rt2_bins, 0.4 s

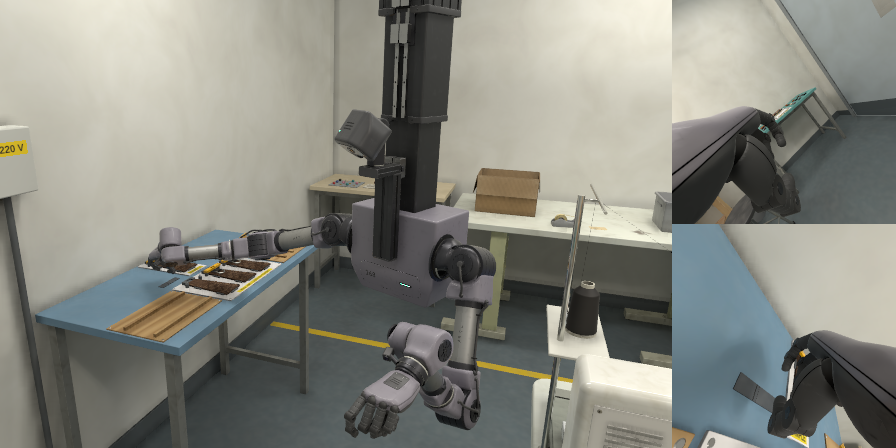R 266 -917 48, -41 -20 -89, 23 -97 11, 21, tips 16 22 108, 23 71 110, 5 44 75, -11 40 66, -27 38 60. L 551 304 134, 47 0 -88, -88 0 -47, 23, tips 15 -20 108, 23 -72 109, 5 -44 74, -11 -40 66, -27 -37 60. Base. Camera 1173 798 773, -71 -65 -28, -68 73 1

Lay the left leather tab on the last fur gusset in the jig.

0 128 128 128 128 128 128 200 128 128 128 128 128 128 128 128 128 128 128 128 128 128 128 128 128 128 128 128 128 193 128 128 128 128 128 128 128 128 128 128 128 128 128 128 128 128 128 128
